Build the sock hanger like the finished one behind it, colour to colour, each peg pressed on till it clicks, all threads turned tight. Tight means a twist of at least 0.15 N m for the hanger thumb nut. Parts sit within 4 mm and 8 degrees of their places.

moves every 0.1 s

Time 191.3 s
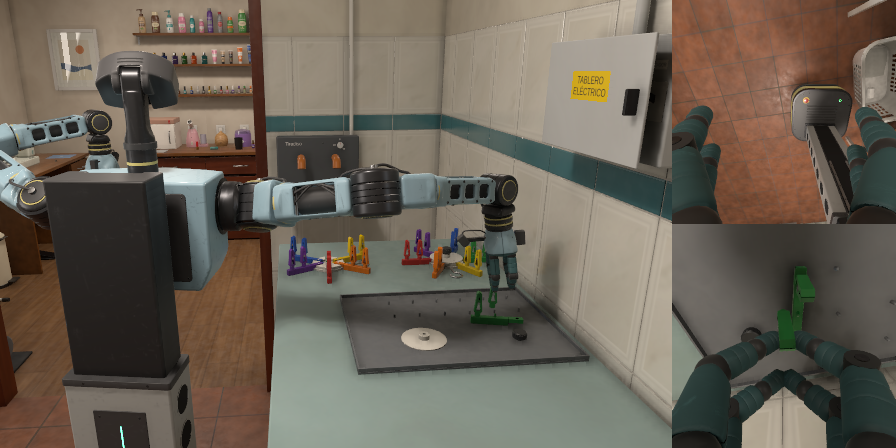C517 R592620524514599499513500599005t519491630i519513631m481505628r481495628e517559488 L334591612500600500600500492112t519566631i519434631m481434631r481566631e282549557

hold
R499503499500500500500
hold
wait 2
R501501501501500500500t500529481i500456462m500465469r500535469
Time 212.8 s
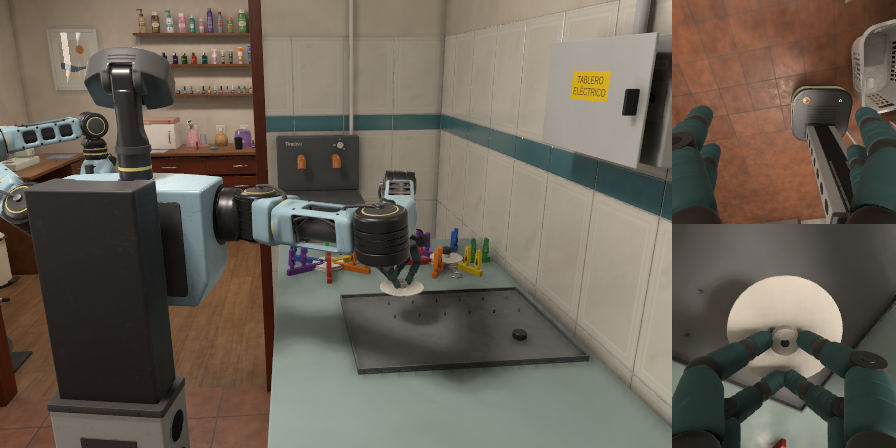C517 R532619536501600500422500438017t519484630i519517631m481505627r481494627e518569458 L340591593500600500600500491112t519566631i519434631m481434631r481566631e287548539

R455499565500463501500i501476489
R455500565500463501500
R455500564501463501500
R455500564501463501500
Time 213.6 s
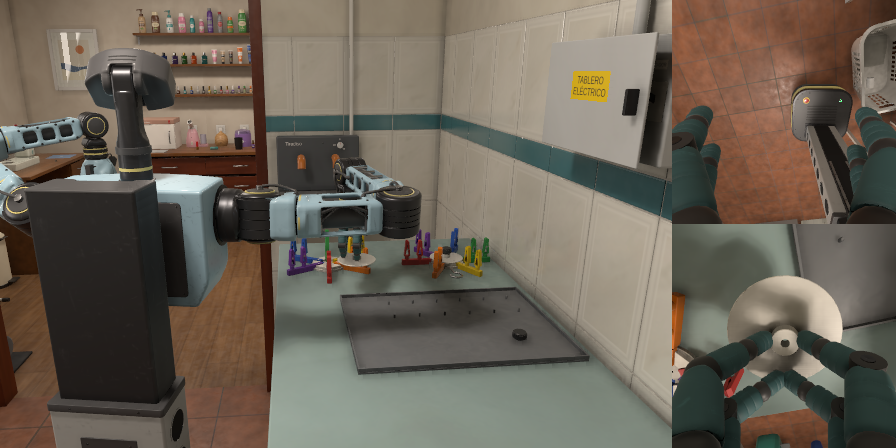C517 R507619576500600499489499401017t519484630i519517631m481505627r481494627e529572504 L340591593500600500600500491112t519566631i519434631m481434631r481566631e287548539

R463500556501468501500e485502564
R469500548501472500500
R477499536501478500500
R484499525502485500500
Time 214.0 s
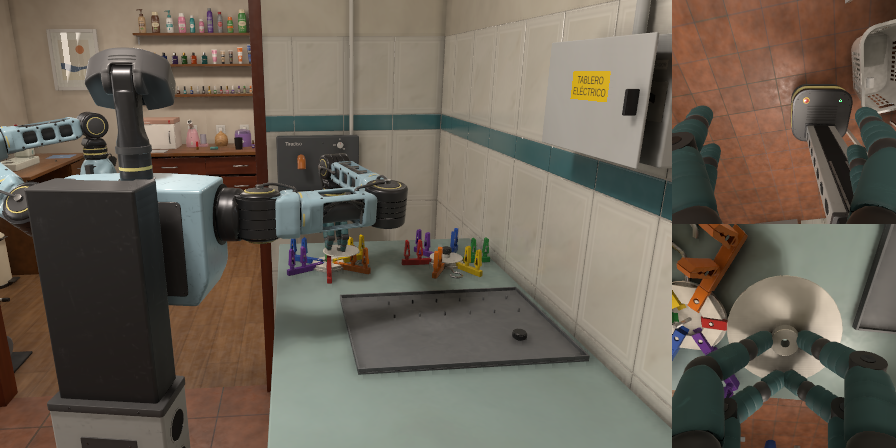C517 R496620595500600499524499403017t519484630i519517631m481505627r481494627e525572523 L340591593500600500600500491112t519566631i519434631m481434631r481566631e287548539

R491499514
R496499506501496500500t500514494i501476489r500512494
Ri501476489
Ri501476489
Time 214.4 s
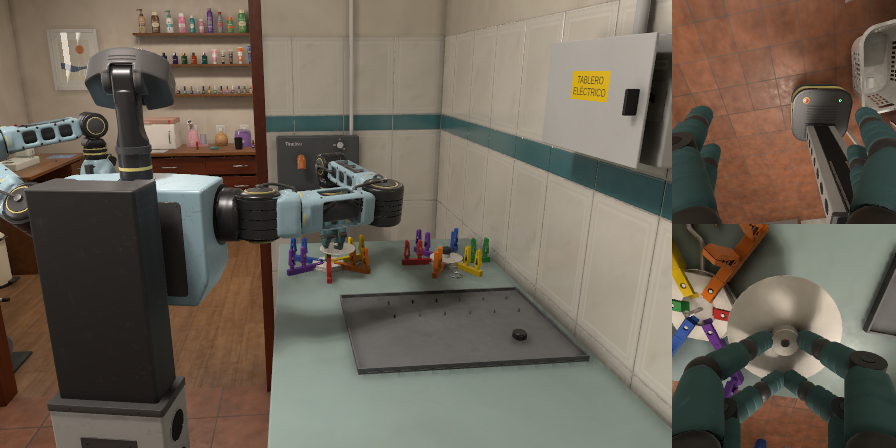C517 R495619597500600499529499404017t519484630i519517631m481505627r481494627e523572527 L340591593500600500600500491112t519566631i519434631m481434631r481566631e286548539

Ri501476489
Ri501476489
Ri501476489
R501500499i501476489
Ri502476489
Ri502476489
Ri502476489
Ri502476489
Ri502476489
Ri502476489
Ri502476489
R499499502i502476489
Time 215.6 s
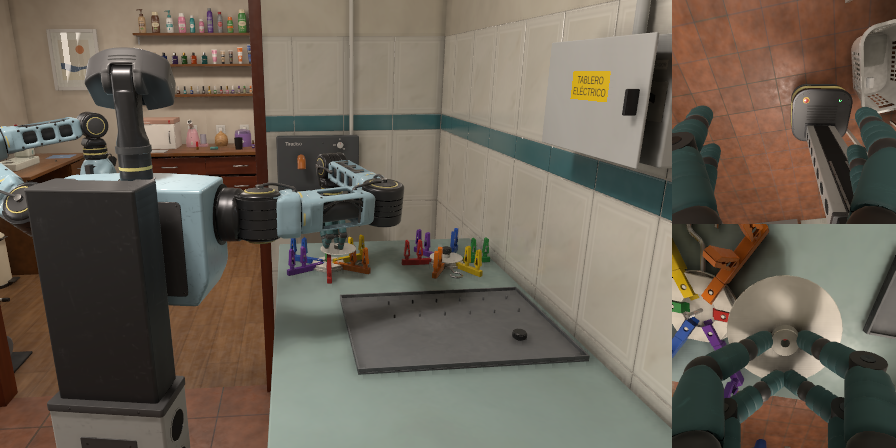C517 R495620597500600500529500404017t519484630i519517631m481505627r481494627e523572527 L340591593500600500600500491112t519566631i519434631m481434631r481566631e287548539

R497500509i502476489
R494500521i502476489
R489501535i502475489
R485501547i502475489
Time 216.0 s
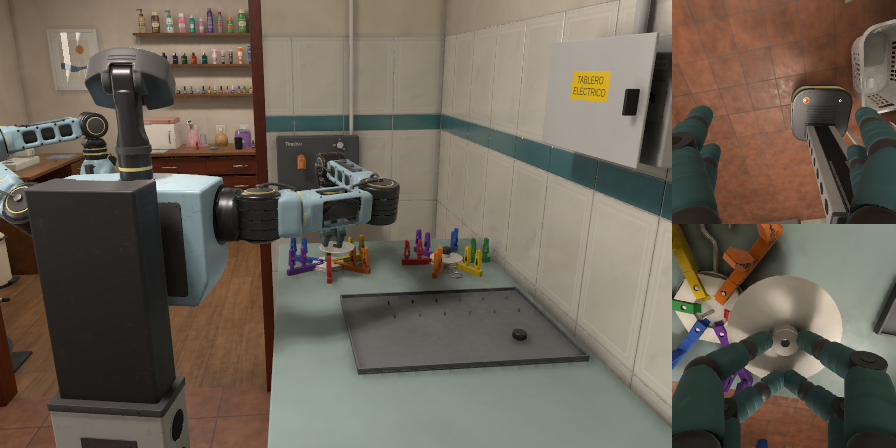C517 R494620603500600499529499404017t519484630i519517631m481505627r481494627e520573532 L340591593500600500600500491112t519566631i519434631m481434631r481566631e287548539

R482502554i502475489
R482504553i502476489
R484509547i502476489
R488517535i502476489
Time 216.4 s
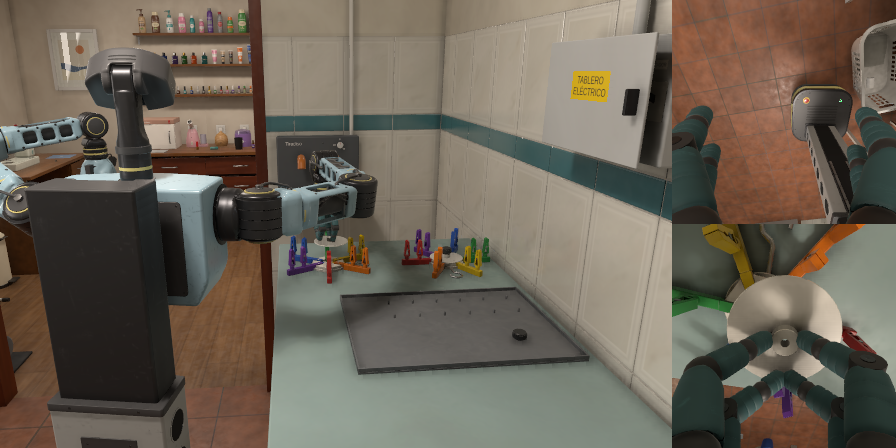C517 R489621621500600498529499404017t519484630i519517631m481505627r481494627e508573547 L340592593500600500600500491112t519566631i519434631m481434631r481566631e286548539

R493525521i502476489
R497528510i502476489
R499525504i502476489
R500517501i502476489
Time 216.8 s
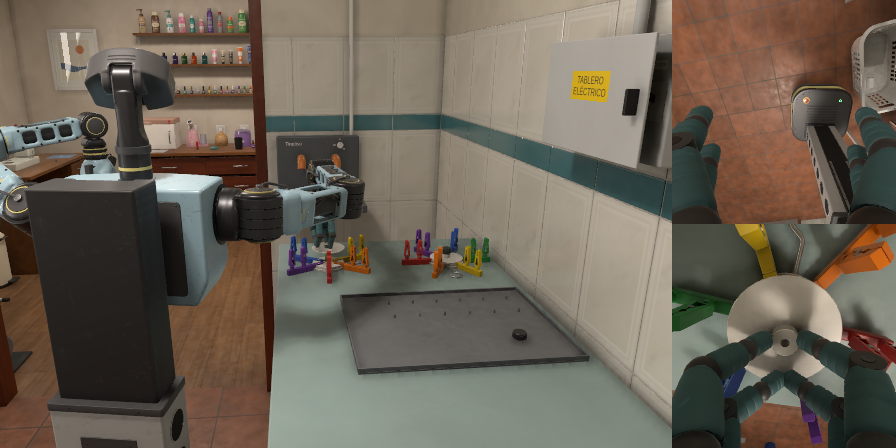C517 R487630626500600499529499404017t519484630i519517631m481505627r481494627e503576552 L339591593500600500600500491112t519566631i519434631m481434631r481566631e286548539

R500510499i502475488
Ri502475488
Ri502475488
Ri502476488
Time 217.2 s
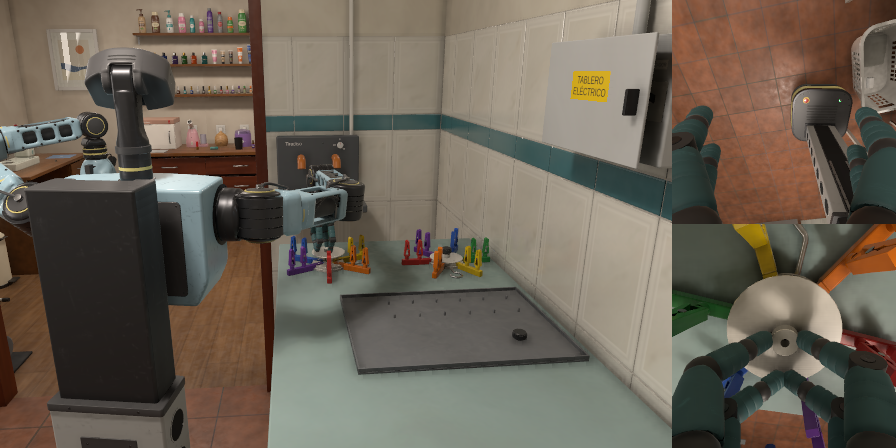C517 R487632627500600500529500404017t519484630i519517631m481505627r481494627e503577551 L339591593500600500600500491112t519566631i519434631m481434631r481566631e286548539

R500499499i502476488
Ri503475488
R500500499i503476489
R500501499i503476489
R500504499i503476489
R500505499499500500500i503476489
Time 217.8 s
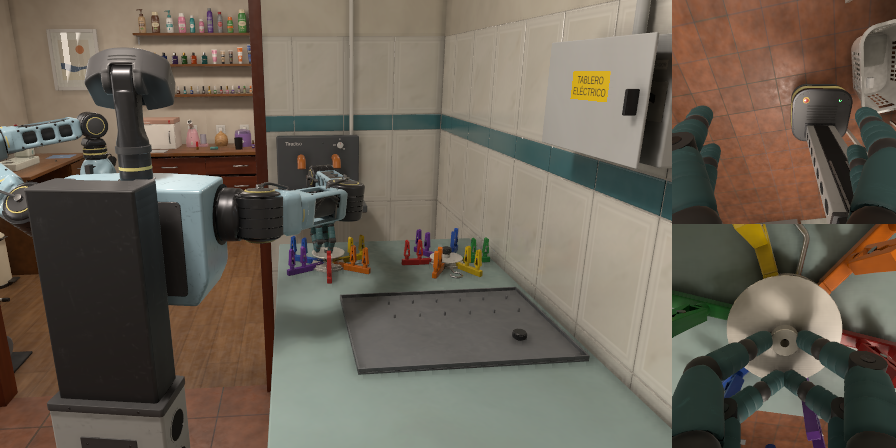C517 R487633627500600500529500404017t519484630i519517631m481505627r481494627e503577552 L340591593500600500600500491112t519566631i519434631m481434631r481566631e286548539

R500506498i503476489
R500507498i503476489
R500508499i503476488
R500508499i503476488
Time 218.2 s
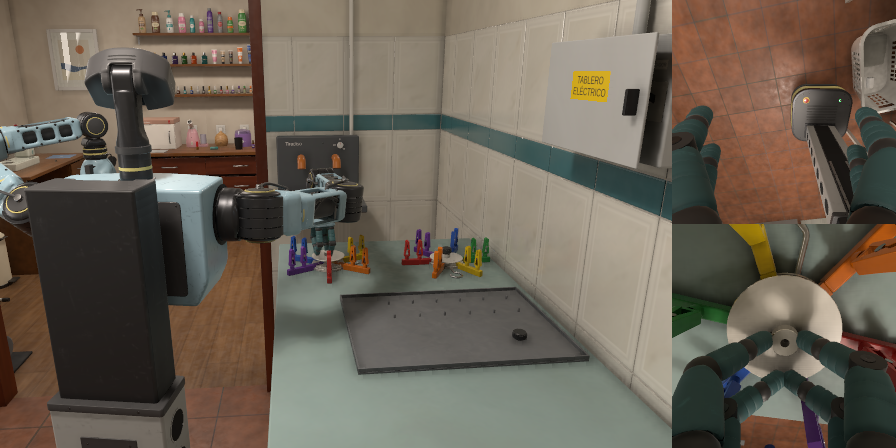C517 R487636627500600499529499404017t519484630i519517631m481505627r481494627e502578552 L340592593500600500600500491112t519566631i519434631m481434631r481566631e286548539

R500507499i503476488
R500507499i503476488
R500507499i503476489
R500506499i503476489
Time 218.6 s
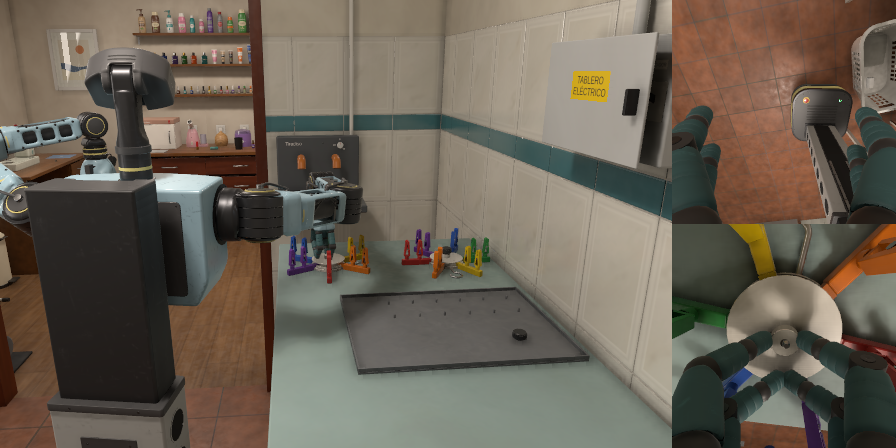C517 R487638627500600498529498404017t519484630i519517631m481505627r481494627e502579552 L340591593500600500600500491112t519566631i519434631m481434631r481566631e286548539

R500505499i503476488
R500504498i503476488
Ri503476489
Ri503476488
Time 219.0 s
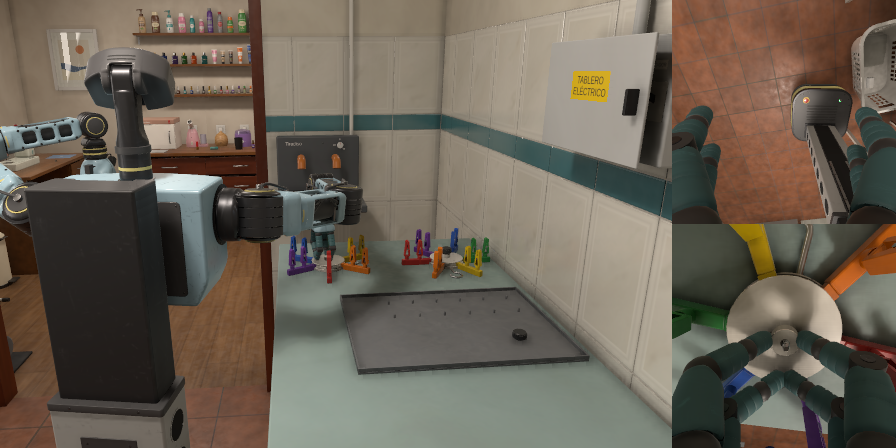C517 R487639627500600499529499404017t519484630i519517631m481505627r481494627e502580552 L339591593500600500600500491112t519566631i519434631m481434631r481566631e286548539

Ri503476488
Ri503476488
Rt499514495i503476488
Rt500512496i503479491m500490495r500510495
R501501499t500505499i501491497m500496498r500504498
R500500499t500499500i500501500m500501500r500499500
Rt500497500i500503500m500503500r500497500
R500499499t500495500i500504500m500504500r500496500
Rt500489500i500510500m500514502r500486502
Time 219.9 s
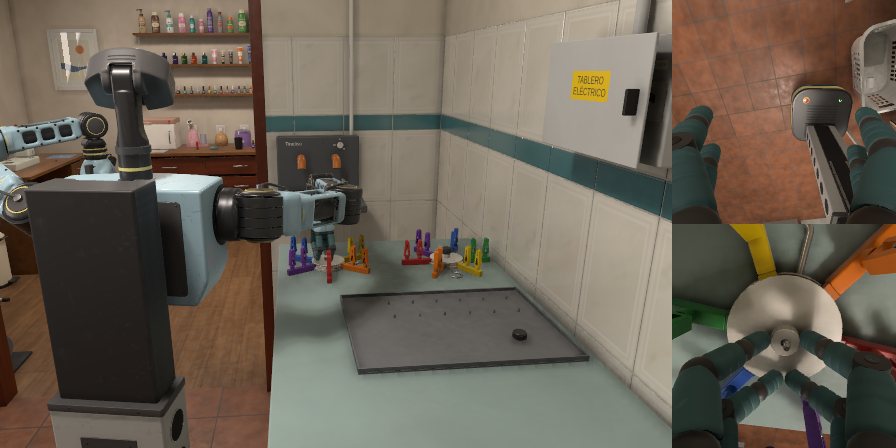C517 R487639627500600499529499404025t519480630i519521631m481509628r481491627e502580552 L340592593500600500600500491112t519566631i519434631m481434631r481566631e286548539

R501498498t500488501i500511500m500516503r500484503
R500495498t500489500i500505500m500514503r500486503
R500491498t500495500m500509502r500491502
R500483498t500502500m500505501
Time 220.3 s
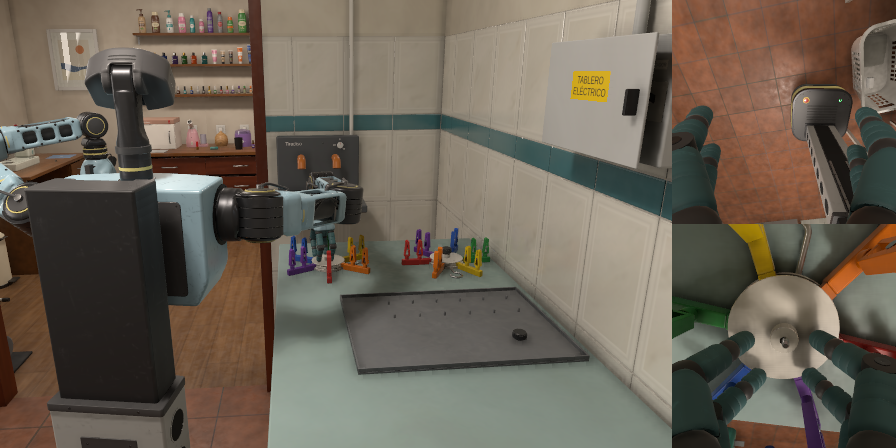C517 R487637627500600499529499404043t519469631i519528631m481525631r481475631e502579552 L340591593500600500600500491112t519566631i519434631m481434631r481566631e286548539

R501474498
R506465494m500502500r500498500
R511461487t500499500i500502500m500504500r500496500
R521464477
